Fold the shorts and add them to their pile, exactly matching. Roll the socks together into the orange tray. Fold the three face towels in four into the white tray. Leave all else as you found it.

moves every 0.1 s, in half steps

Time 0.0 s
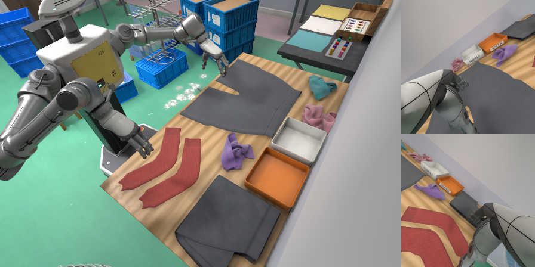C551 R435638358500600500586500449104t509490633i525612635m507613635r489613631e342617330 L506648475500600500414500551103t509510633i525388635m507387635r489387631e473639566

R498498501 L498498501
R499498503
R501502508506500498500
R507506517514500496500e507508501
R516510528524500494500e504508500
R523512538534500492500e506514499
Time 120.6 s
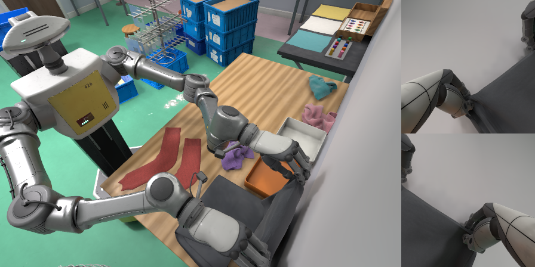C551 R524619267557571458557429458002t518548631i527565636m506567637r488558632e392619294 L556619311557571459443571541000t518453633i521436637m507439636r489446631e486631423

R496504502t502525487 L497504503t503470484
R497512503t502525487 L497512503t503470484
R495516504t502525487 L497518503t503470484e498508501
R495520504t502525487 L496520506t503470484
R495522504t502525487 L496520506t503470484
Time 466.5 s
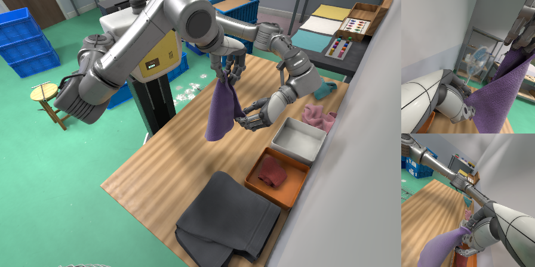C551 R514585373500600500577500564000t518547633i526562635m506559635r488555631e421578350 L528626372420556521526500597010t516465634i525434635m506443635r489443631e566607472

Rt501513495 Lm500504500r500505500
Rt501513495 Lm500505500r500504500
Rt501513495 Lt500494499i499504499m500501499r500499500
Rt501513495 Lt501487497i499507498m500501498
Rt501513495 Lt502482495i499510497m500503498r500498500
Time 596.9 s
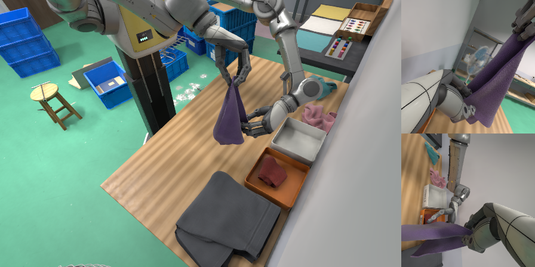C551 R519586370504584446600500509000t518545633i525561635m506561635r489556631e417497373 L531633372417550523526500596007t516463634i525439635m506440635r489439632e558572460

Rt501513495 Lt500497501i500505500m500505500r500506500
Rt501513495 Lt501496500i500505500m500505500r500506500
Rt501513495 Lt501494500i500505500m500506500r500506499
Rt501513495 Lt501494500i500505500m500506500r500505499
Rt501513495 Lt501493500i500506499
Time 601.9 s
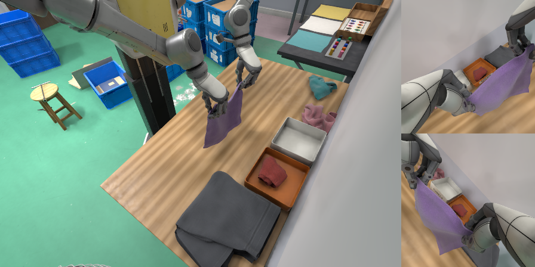C551 R503621377482598502589517458000t518545633i526561635m507561635r489556631e420515361 L532626416479598502429483568000t517458636i526445636m507446637r489449631e566522496

R480528504509510500500t501513495 L475508513518498490500t503478492
R482526503509510500500t501513495 L477506512516498491500t503478492
R484522503507510501500t501513495 L480506509515498494500t503478492
R486518504504506500500t501513495e502512495 L483504507511498495500t503478492
R493510503503504501500t501513495 L492502506507500497500t503478492
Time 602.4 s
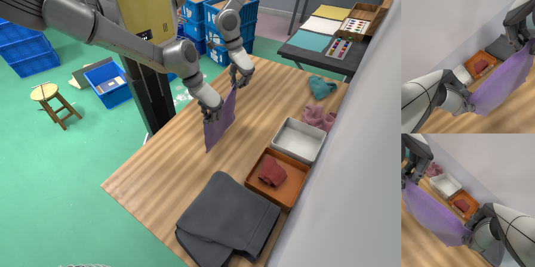C551 R499627377482598509586520453000t518545633i526560635m507561635r489556631e418520358 L528628419484598513426480565000t517458636i526445636m507446637r489449631e560517485

R497502503t501513495 Lt503478492
Rt501513495 Lt503478492
Rt501513495 L499498503t503478492
Rt501513495 Lt503478492
Rt501513495 Lt503478492
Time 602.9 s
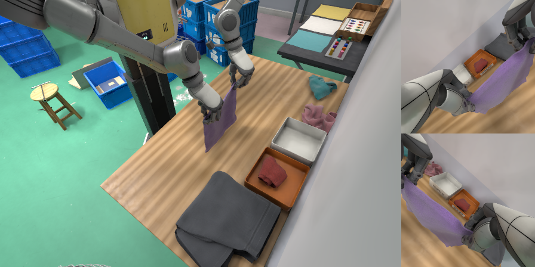C551 R499627378481598510585521452000t518545633i526560635m507561635r489556631e418520358 L528628419485598514427479565000t517458636i526445636m507446637r489449631e560517484

Rt501513495 Lt503478492
R499498503t501513495 L497498499t503478492
R500498504t501513495 Lt503478492
Rt501513495 Lt503478492
Rt501513495 Lt503478492
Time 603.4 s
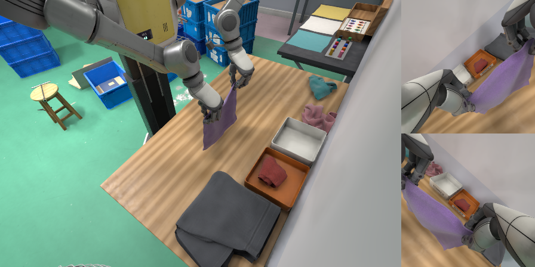C551 R499627378481598510585521452000t518545633i526560635m507561635r489556631e419520358 L528628419485598514427479565000t517458636i526445636m507446637r489449631e559517484

Rt501513495 Lt503478492
Rt501513495 Lt503478492
Rt501513495 Lt503478492
Rt501513495 Lt503478492
Rt501513495 Lt503478492
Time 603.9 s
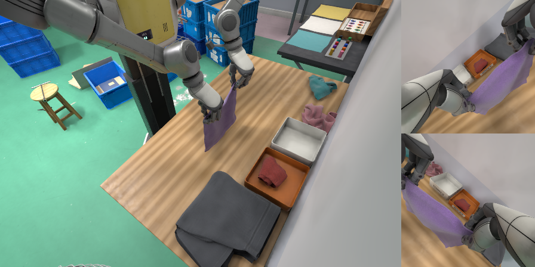C551 R499627378481598510585521452000t518545633i526560635m507561635r489556631e419520358 L528628419485598514427479565000t517458636i526445636m507446637r489449631e560517484

Rt501513495 Lt503478492
Rt501513495 Lt503478492
Rt501513495 Lt503478492
Rt501513495 Lt503478492
Rt501513495 Lt503478492
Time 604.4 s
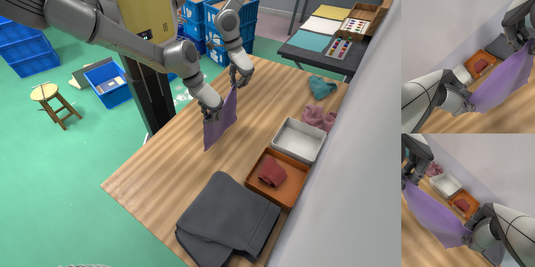C551 R499627378481598510585521452000t518545633i526560635m507561635r489556631e419520358 L528628419485598514427479565000t517458636i526445636m507446637r489449631e560517484

R498500501t501513495 Lt503478492
R498504501t501513495 L499504503t503478492
R498510501t501513495 L500510504t503478492
R497516499t501513495 L502516504t503478492
R495520498t501513495 L502520504t503478492
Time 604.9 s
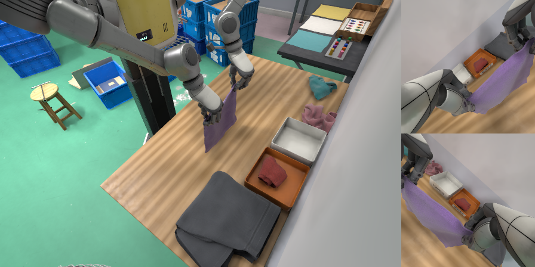C551 R499630377481598510585521452000t518545633i526560635m507561635r489556631e419522357 L528630419485598514427479565000t517458636i526445636m507446637r489449631e560518483

R495520498t501513495 L500522504t503478492
R497520499t501513495 L500522504t503478492
R503520497t501513495 L504520500t503478492
R509518492t501513495 L511518495t503478492
R518518486t501513495 L519518488t503478492
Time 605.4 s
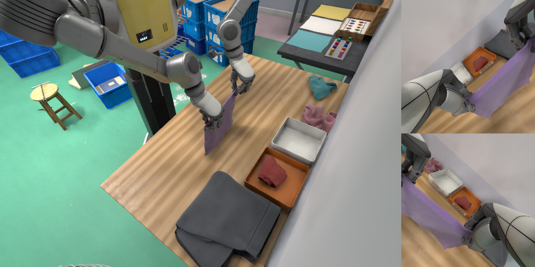C551 R500635376481598510585521452000t518545633i526560635m507561635r489556631e420527356 L529635419485598514427479565000t517458636i526445636m507446637r489449631e562524482

R527518482t501513495 L527518482t503478492
R531518480t501513495 L532516478t503478492e514534503
R530518478499500498500t501513495 L533516479t503478492
R529518481t501513495e528516505 L531518480t503478492
R529516481t501513495 L529516481t503478492
